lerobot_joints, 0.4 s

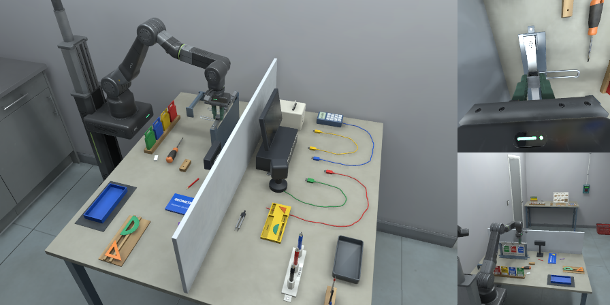R joints 5 49 49 0 82 -96, 696 -120 208, 0 0 -100, -100 -2 0, 22. Torso joints 485. Base. Camera 1281 -1401 1162, -30 71 -64, 93 36 -4
{"j1.pos": 4.9, "j2.pos": 49.4, "j3.pos": 48.8, "j4.pos": 0.0, "j5.pos": 82.1, "j6.pos": -96.2, "grip.pos": 20, "t1.pos": 485.0, "forward.pos": 0.0, "left.pos": 0.0, "turn_left.pos": 0.0}

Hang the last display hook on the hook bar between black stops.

{"j1.pos": 4.9, "j2.pos": 49.6, "j3.pos": 49.9, "j4.pos": 0.0, "j5.pos": 80.6, "j6.pos": -96.1, "grip.pos": 0, "t1.pos": 485.0, "forward.pos": 0.1, "left.pos": 0.1, "turn_left.pos": 0.0}
